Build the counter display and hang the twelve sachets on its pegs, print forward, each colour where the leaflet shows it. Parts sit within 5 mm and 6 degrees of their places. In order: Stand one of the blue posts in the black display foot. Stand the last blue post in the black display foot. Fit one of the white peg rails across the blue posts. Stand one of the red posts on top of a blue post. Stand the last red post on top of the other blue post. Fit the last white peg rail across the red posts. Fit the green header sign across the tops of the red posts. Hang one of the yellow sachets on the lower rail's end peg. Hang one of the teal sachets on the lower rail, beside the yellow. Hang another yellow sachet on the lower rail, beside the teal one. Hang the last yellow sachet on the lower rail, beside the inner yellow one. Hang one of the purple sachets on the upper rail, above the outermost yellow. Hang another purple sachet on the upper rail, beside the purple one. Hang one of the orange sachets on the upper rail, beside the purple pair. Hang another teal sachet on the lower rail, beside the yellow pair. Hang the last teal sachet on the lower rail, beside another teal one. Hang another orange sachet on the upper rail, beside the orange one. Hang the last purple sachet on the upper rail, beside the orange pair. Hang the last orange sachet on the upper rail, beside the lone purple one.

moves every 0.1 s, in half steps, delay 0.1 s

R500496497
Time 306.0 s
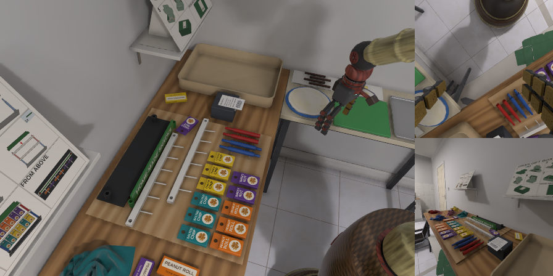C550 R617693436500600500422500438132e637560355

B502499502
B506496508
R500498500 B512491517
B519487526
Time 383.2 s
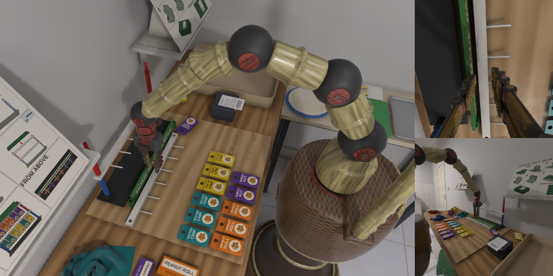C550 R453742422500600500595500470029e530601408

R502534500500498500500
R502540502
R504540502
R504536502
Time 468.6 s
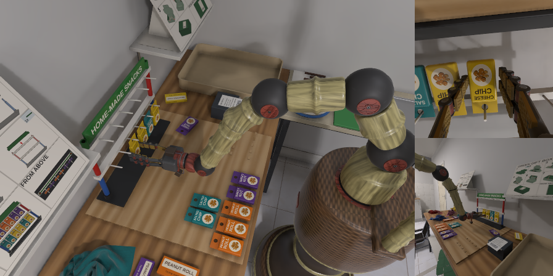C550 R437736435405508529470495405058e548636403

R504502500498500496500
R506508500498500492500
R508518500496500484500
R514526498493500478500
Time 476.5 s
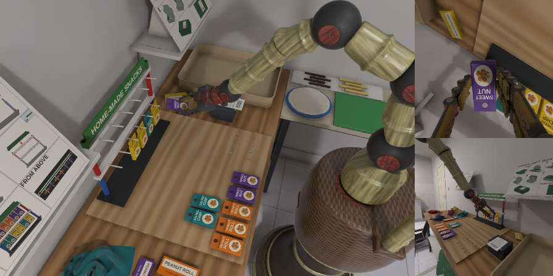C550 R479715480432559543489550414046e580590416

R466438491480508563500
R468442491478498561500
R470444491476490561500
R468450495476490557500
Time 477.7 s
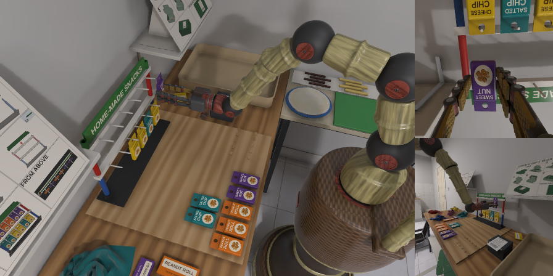C550 R463698479405501530470500405046e573608426

hold
R494500500500500502500
R484502502
R472504507500502502500
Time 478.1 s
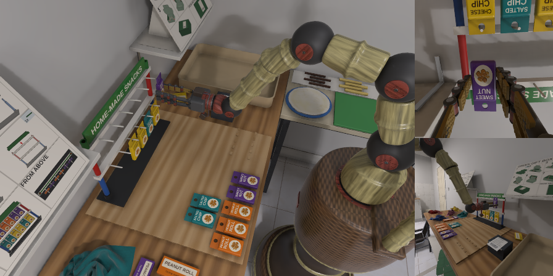C550 R461699480405500530470500405046e572609427

R464504509
R466506509
R472504509
R482502505
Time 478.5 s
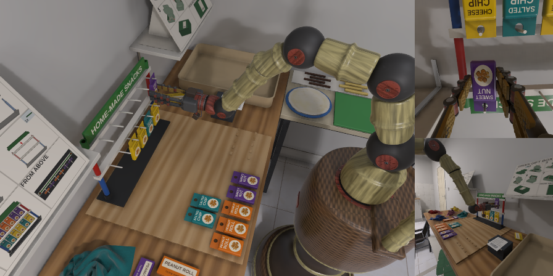C550 R454701482405500531469500405046e568613427

R490500502
hold
R500496500
hold
hold
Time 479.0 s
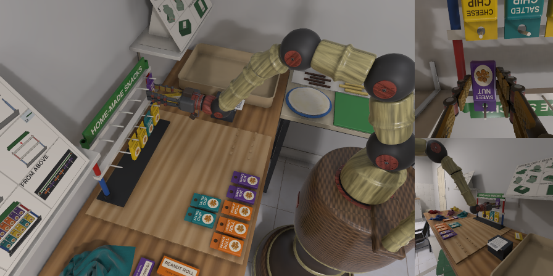C550 R452701483405500531469500405046e567614428

hold
R502496498500500502513
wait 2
R502496498
hold
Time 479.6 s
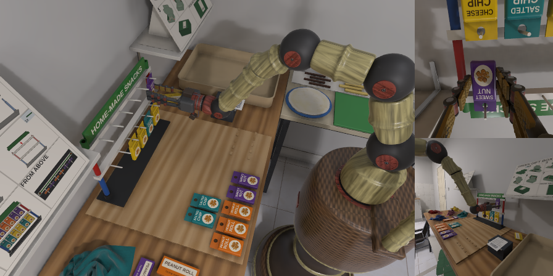C550 R452701483405499531469499405046e567614428

hold
hold
hold
R502498498500500498500
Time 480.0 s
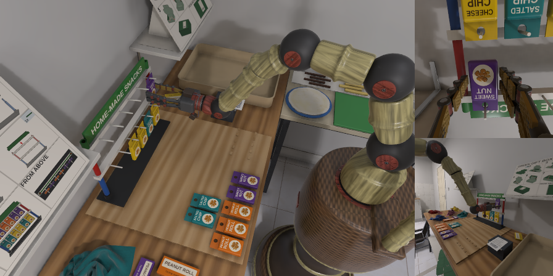C550 R452701483405499531469499405059e567614428

R502502498500500496500
R504508498498500492500
R508520496495500482500
R514526494491500476500
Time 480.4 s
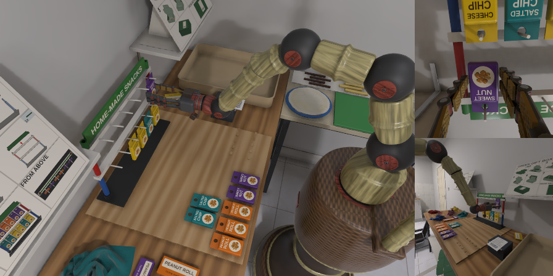C550 R453703482405503531469500405059e568613427

R526524489491498472500
R540516487489498470500
R552498482489498468500
R559484478489500468500
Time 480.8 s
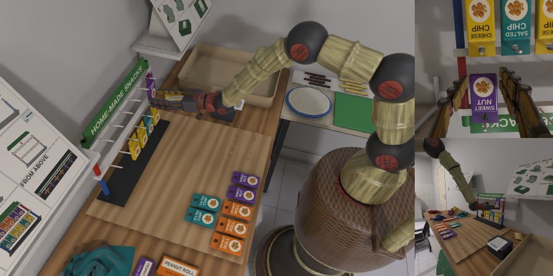C550 R457708481407520529470500405059e571607426

R565490470493512464500
R571512460495522462500
R578538442493524458500
R588556431489520454500
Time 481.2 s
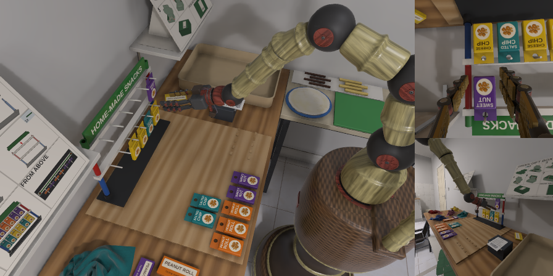C550 R471709474418546535462503408059e581590415

R596566425485510454500
R600568423481502457500
R602564425479498459500
R602558423477498459500
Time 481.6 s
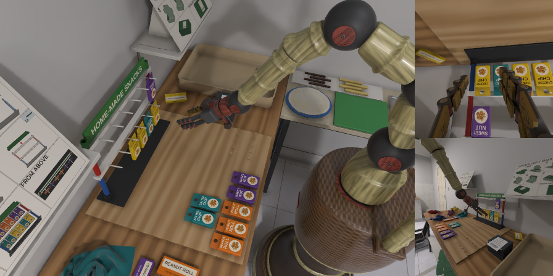C550 R490722460438571534458506410059e585584408

R604552421477496457500
R606548419477496457500
R608542417477496457500
R610540415477496457500
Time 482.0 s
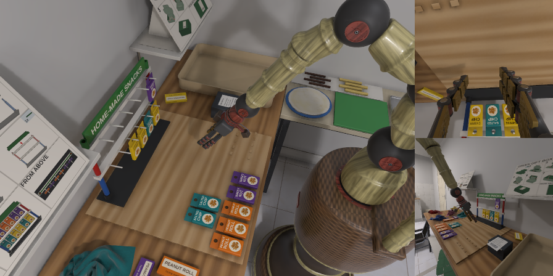C550 R511732444461590520461504408059e588580405

R610534417479494457500
R608530419479492459500
R598522425481492463500
R588520433483494466500
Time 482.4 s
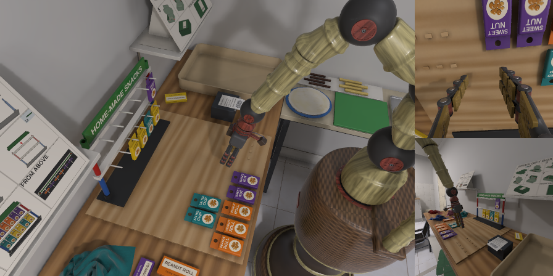C550 R530738430484598508465502406059e588579403

R572514446487494470500
R557510456489496476500
R537506471494498484500
R526504483498498490500
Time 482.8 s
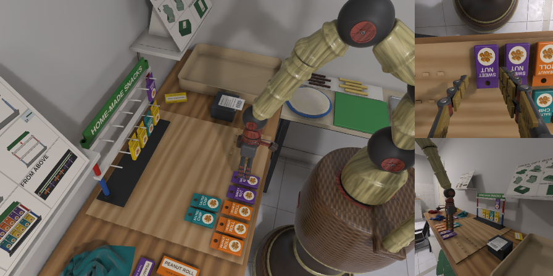C550 R546742418505600498469500405059e586579401

R514500494
R506498498
hold
hold
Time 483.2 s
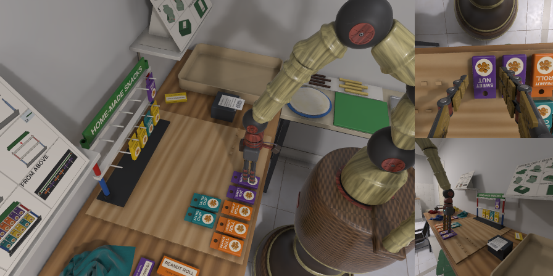C550 R548743416508600498470501405059e585579401

hold
hold
R502500502
R502500504
hold
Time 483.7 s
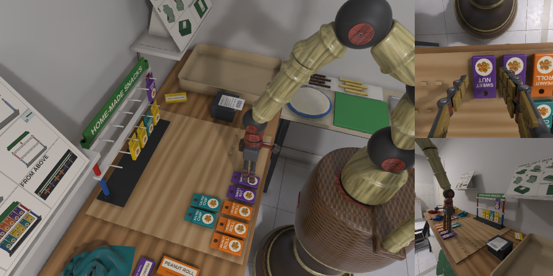C550 R548743416508600498470500405059e585580401

hold
hold
R504504500498500500500
R504514498
R506532498
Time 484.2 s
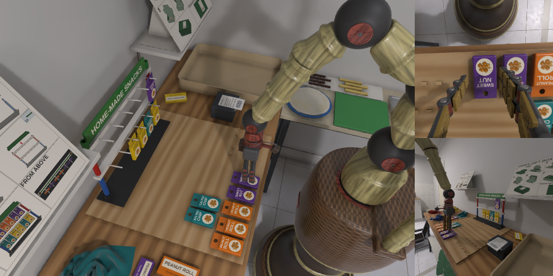C550 R548744416508600497470500405059e584580402

R506544500
R508546500
R504538500
R506526498500500500500
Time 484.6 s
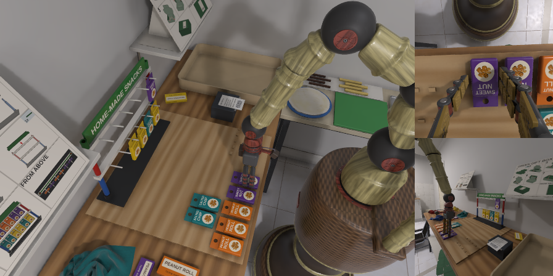C550 R549751416509600497470500405059e579585404

R504516500
hold
hold
R502496500
